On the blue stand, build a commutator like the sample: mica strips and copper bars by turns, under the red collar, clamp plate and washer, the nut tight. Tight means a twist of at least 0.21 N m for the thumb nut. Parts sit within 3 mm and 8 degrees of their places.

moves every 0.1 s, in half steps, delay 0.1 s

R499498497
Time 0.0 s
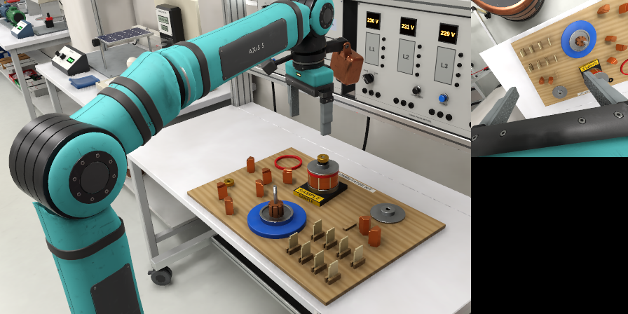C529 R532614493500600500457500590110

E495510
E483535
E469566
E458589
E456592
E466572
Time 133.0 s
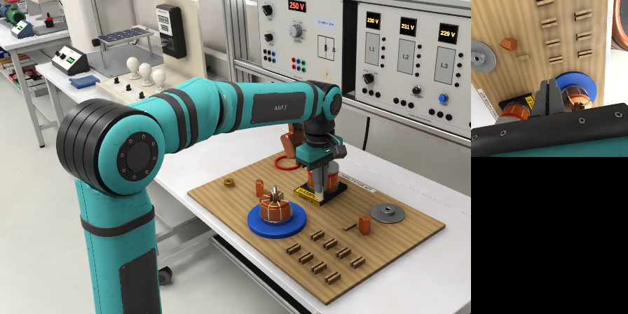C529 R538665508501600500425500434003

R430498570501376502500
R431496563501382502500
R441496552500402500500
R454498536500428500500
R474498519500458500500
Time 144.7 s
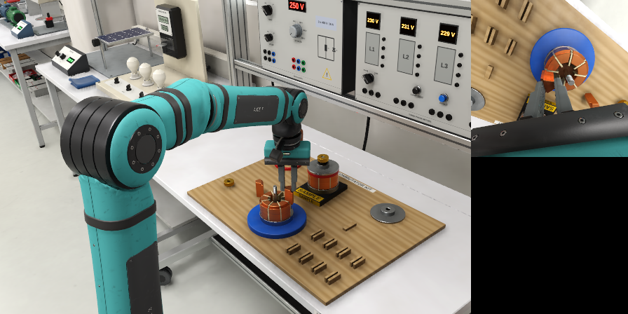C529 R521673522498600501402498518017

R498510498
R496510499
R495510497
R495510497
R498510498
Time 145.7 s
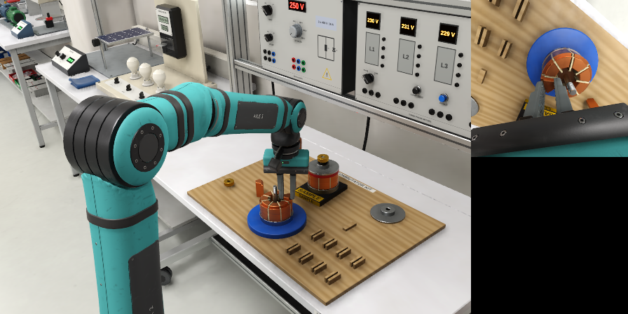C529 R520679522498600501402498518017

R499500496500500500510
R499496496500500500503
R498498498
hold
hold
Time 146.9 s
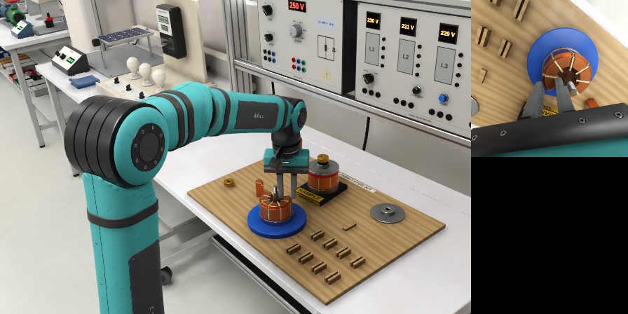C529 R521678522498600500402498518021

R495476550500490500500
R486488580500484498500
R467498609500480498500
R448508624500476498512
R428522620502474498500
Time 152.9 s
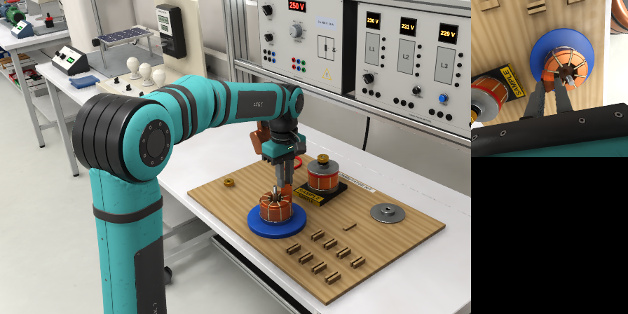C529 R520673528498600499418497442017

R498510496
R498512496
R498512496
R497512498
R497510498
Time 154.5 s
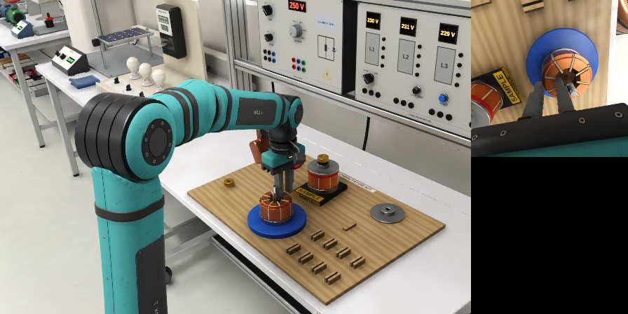C529 R519679528498600498418497442021

hold
R503482500
R504468501
R506462509
R503470520
R506484546
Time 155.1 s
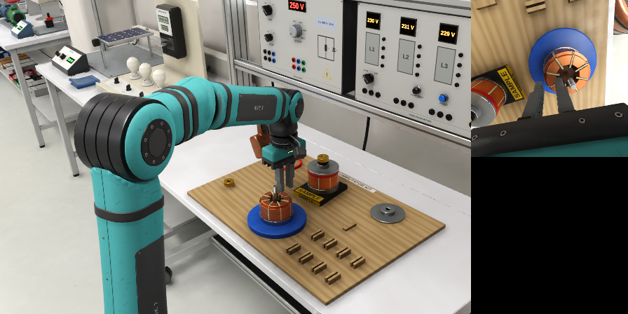C529 R520675528498600499418497442021

R508492575
R513496610501500498500
R516498634501500498540
R517498649501500498540
R516502654503500500540
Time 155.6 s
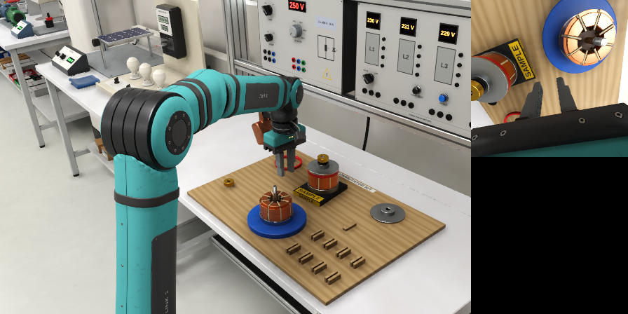C529 R522674548499600498418498442036

R518514655503500500540
R516528654504500498539
R516548654
R515562648
R514570632
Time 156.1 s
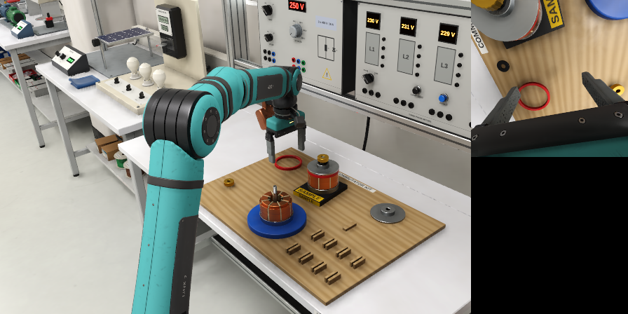C529 R526679580499600499418499442105

R511570609
R508560572
R503546541
R501526516
hold
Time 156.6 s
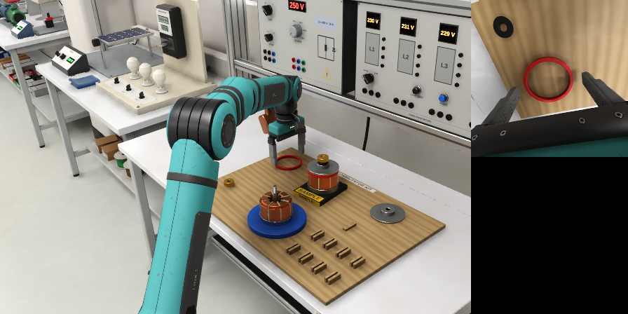C529 R528693599499600499418499442105

R500502500501500498500
hold
hold
hold
R500506497
R501516498
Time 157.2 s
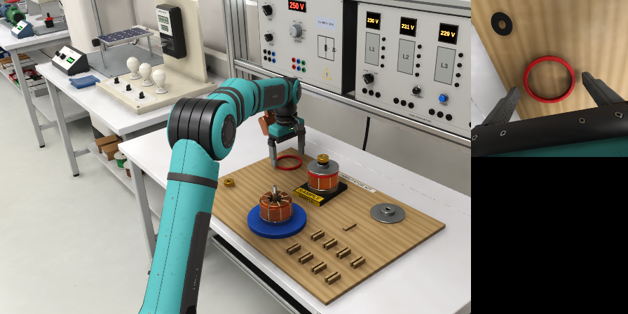C529 R528694599500600500418500442105

R501520498
R500514500
R498504499
hold
hold
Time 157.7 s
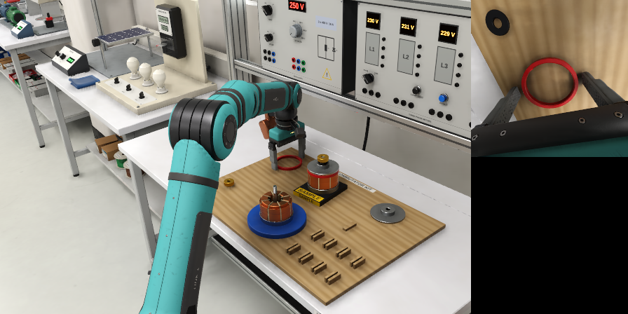C529 R528697599500600500418500442105

R500496497503500500460
R500496497503500500460
R500496497500500500460
R500496497500500500460
R498498499500500500490
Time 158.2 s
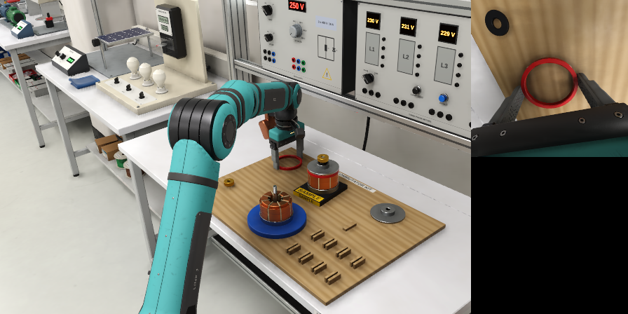C529 R528697599500600500418500442089

R498496499500500500490
R500494497500500500490
R499484494
R498466489
R493438465
R487414439
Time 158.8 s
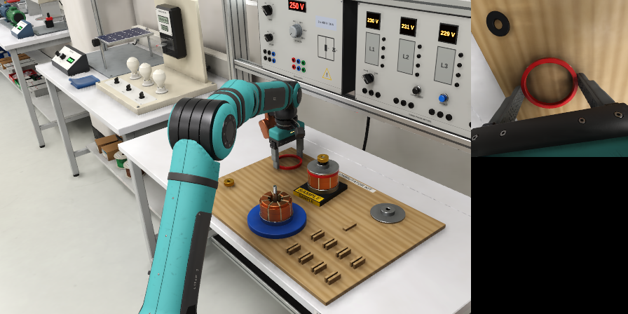C529 R528696599500600500418500442089

R480396400
R474388374
R471390354
R469398346
R469420343
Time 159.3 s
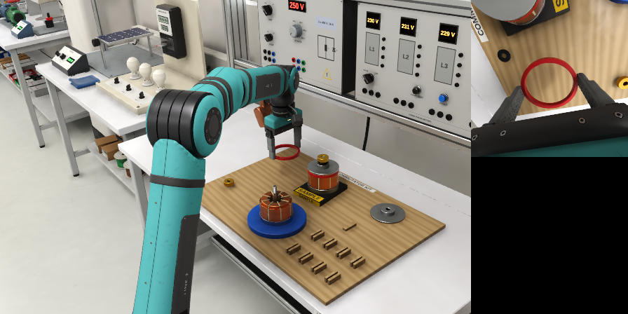C529 R524676580500600501418501442089

R469444343
R468470345
R469486346
R471496347
R471498354
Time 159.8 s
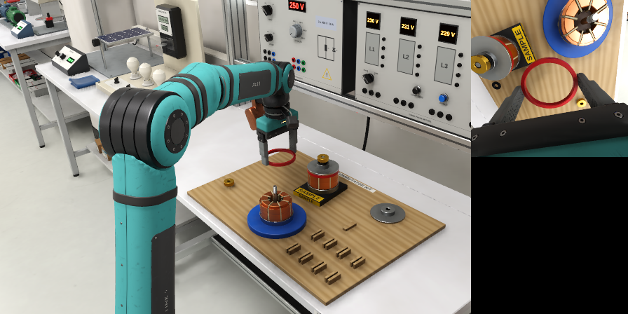C529 R518665548500600501418501442089

R475498377
R480500403
R488510440
R493526468
R496548488
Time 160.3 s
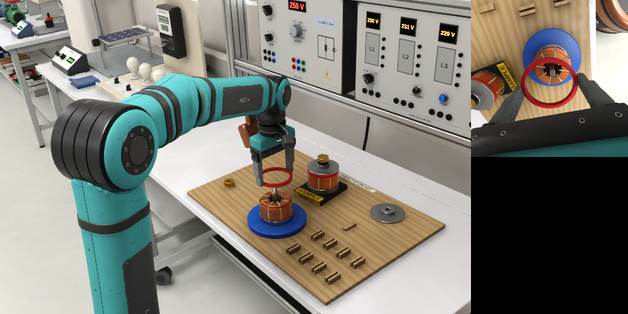C529 R513666524500600501418501442089

R498562496
R500556497
R500536497
R500514497
hold
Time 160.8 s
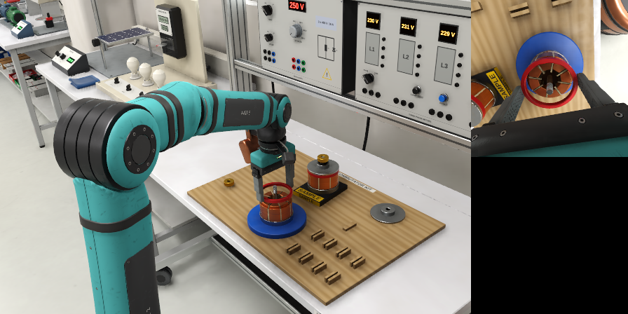C529 R513677523500600500418500442089

hold
hold
R498502499
R498506499
R498512499
R500512497
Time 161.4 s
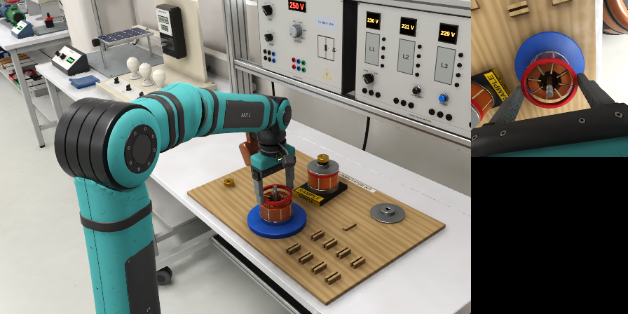C529 R513678523500600500418500442089

R500512497
R500512497
hold
R498504499
hold
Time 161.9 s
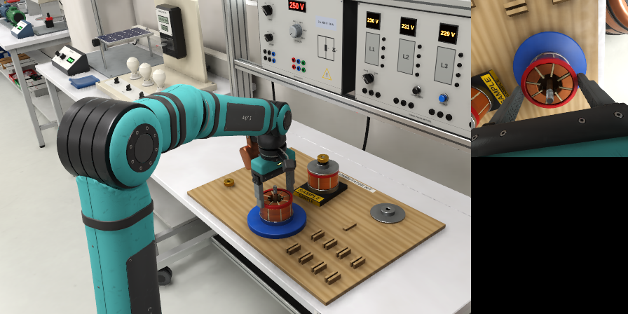C529 R513681523500600500418500442089

R498500499500500500510
R500500497500500500509
R500498497
hold
hold
hold
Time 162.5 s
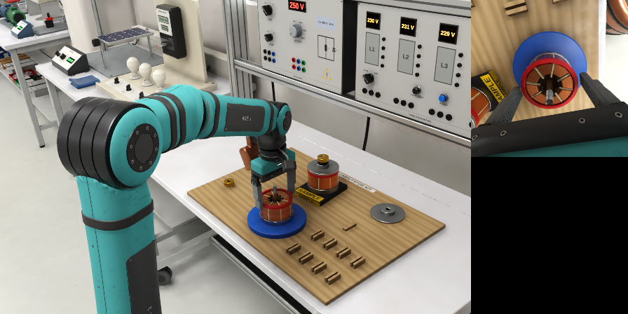C529 R513681523500600500418500442098

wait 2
R498484499
R498470499
R500452497
R502448497
R512458494
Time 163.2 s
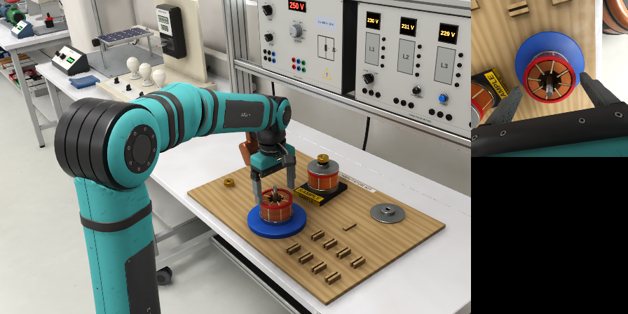C529 R513676523500600500418500442098

R530476489
R563496481
R596506475
R626518474
R643528474501500498460
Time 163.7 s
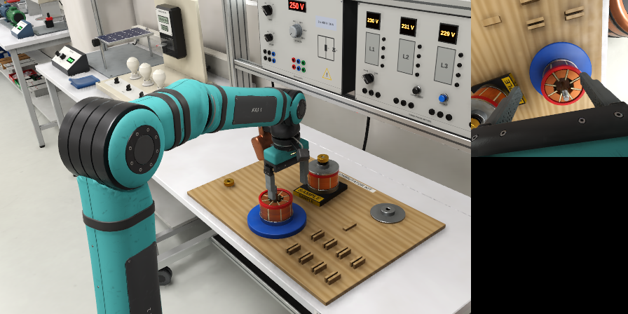C529 R524673520500600500418500442098

R653536478500500497460
R655538485500500497460
R657538493498500499479
R656540500
R656540508
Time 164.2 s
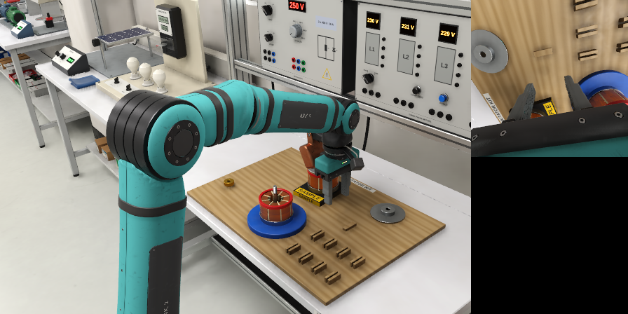C529 R555681518500600500418500442051

R650540513
R632538517
R606538516
R570530512
R540522506
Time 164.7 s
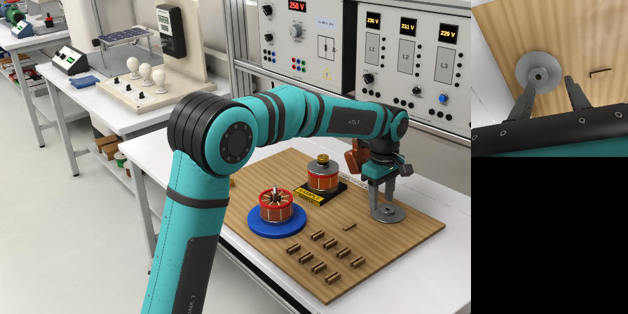C529 R583690520500600500418500442051

hold
hold
hold
hold
R498510499
R500520500
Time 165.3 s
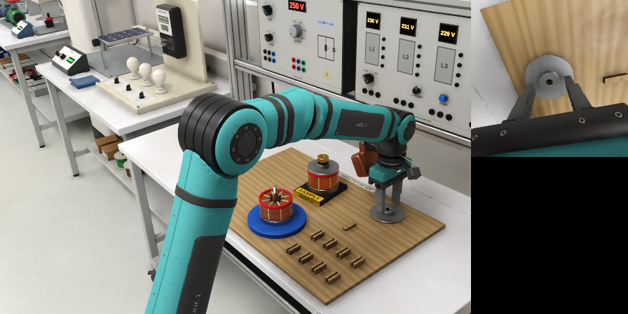C529 R586692521500600500418500442051

R501526498
R501520498
hold
hold
hold
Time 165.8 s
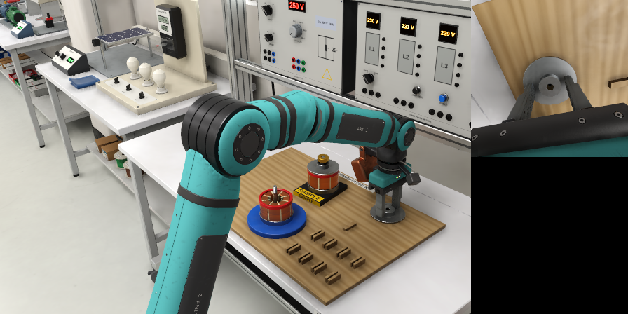C529 R587696521500600500418500442051

R498498499500500500460
R498498499500500500460
R498498499500500500461
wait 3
R500496497
R497484498
R490468498
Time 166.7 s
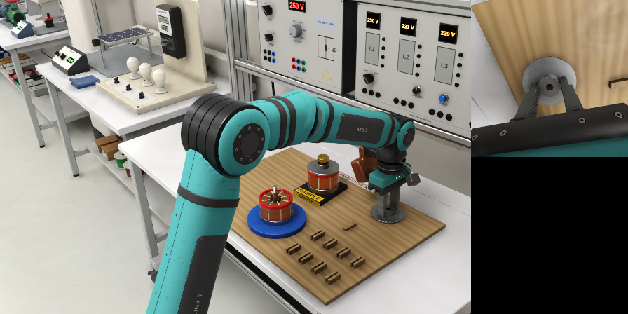C529 R587696521500600500418500442036

R466436500
R437410499
R400390500
R372388500
R354394502
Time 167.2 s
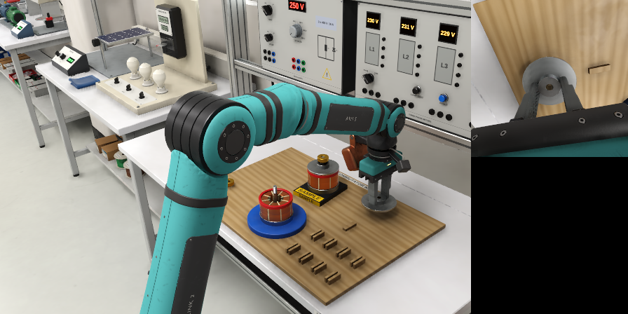C529 R578684522501600500418500442036

R347406502502500501500
R342432501
R342456501
R342480501
R344490502
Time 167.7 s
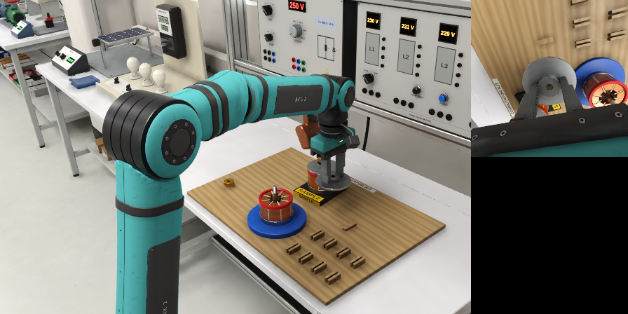C529 R547667522501600500418501442036

R351496503
R364496502
R394496501
R425496499
R460496498
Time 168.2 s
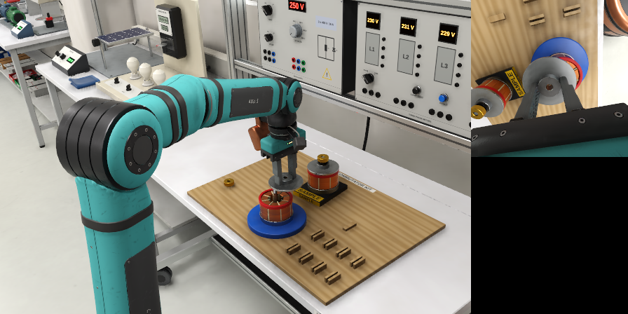C529 R518667523501600500418501442036

hold
hold
hold
R500498497
R500502497
R497506498
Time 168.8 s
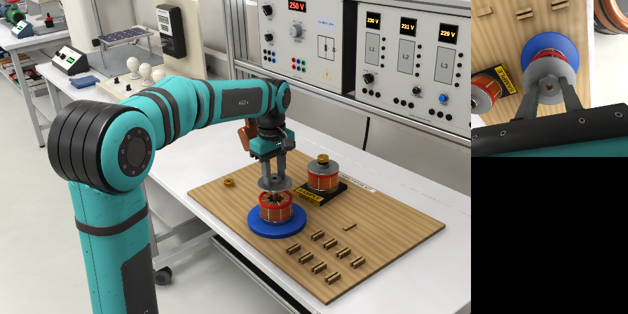C529 R513667523500600500418500442036

R497508498
R497510498
R500510497
R500510497
R500510497
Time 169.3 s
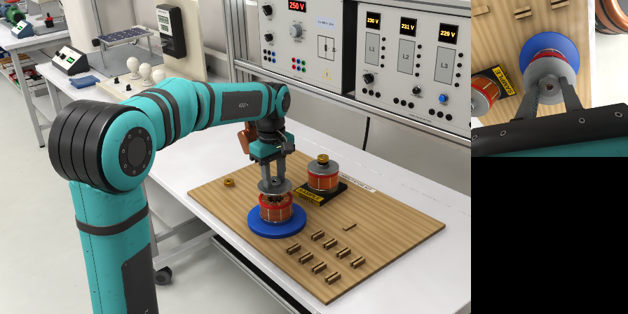C529 R513669523500600500418500442036

R500510497
R500510497
R500508497
R498504499
R498500499
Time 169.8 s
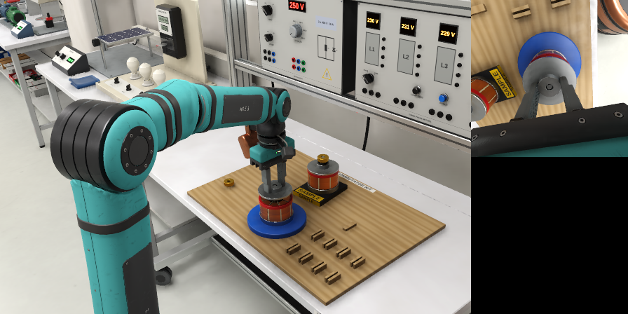C529 R513672523500600500418500442036

R498498499
hold
R500496497
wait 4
R500498497498500499500
R500500497
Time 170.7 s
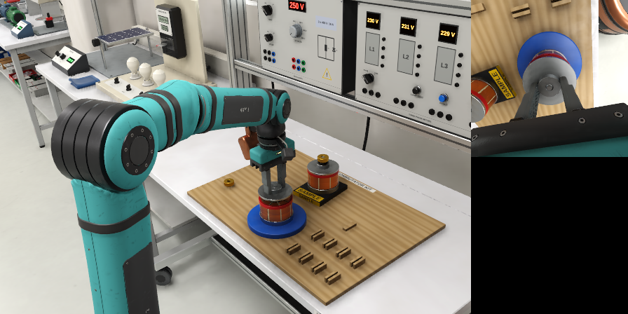C529 R513673523500600500418500442036

R500504497
R500508497
R500510497
R500510497
R500510497
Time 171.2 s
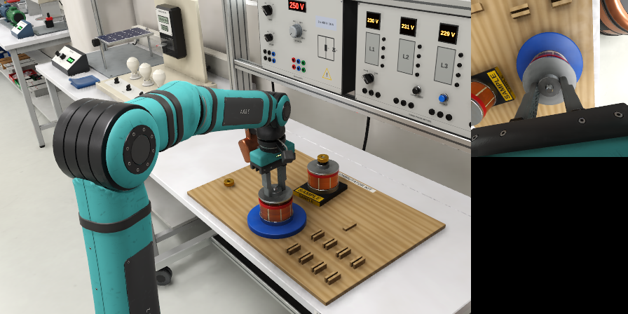C529 R513675523501600499418500442036

R500508497
R500506497
hold
hold
R500500497500500500510
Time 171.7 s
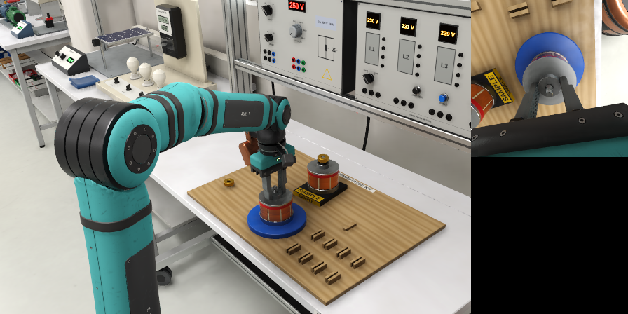C529 R513677523501600499418500442036

R500500497500500500508
hold
hold
R498496499
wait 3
R500484497
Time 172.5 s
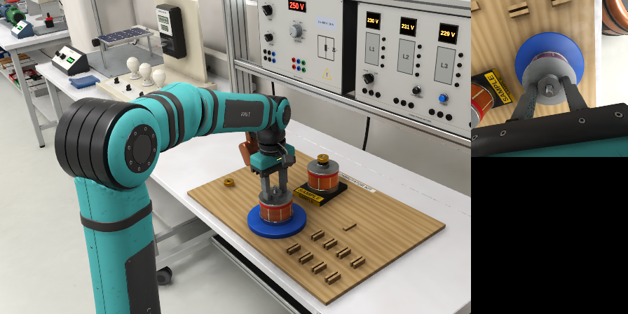C529 R513678523501600499418500442044

R500468497
R500442497
R500424503
R506430519
R513446544500498500500
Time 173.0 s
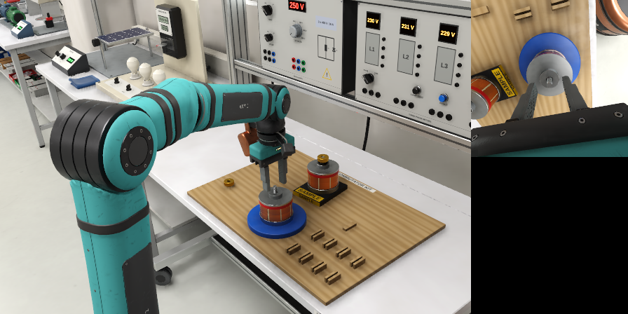C529 R513669523501600500418500442044

R528472578
R540488607502496501500
R552496626
R563502634502496501500
R571518634
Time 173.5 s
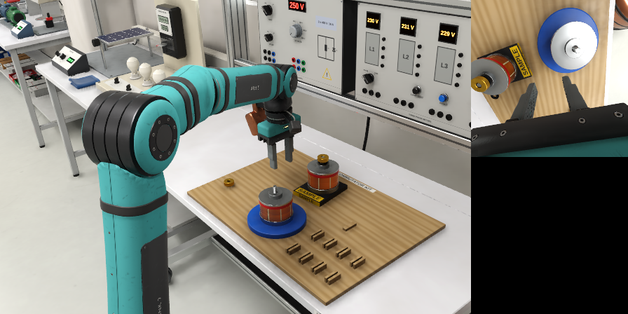C529 R520664542500600500419500441044

R579538633500496500500
R584564628501496498500
R591582626501496498500
R594594617503496500500
R594596608503496500500
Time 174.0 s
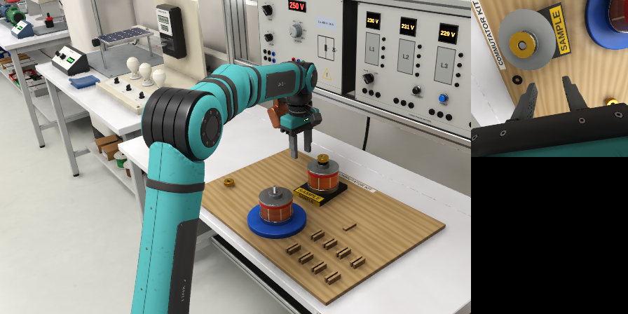C529 R537674570500600499421500439044

R581594585
R561586561
R537566534501498498500
R519540515
R505518504
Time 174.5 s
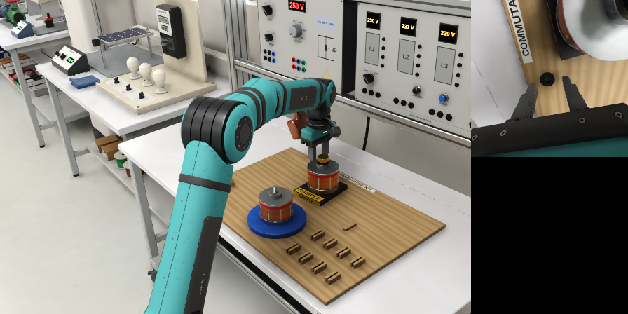C529 R551693585500600500422500437044

hold
hold
R500498497
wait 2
R500506497
R498514499
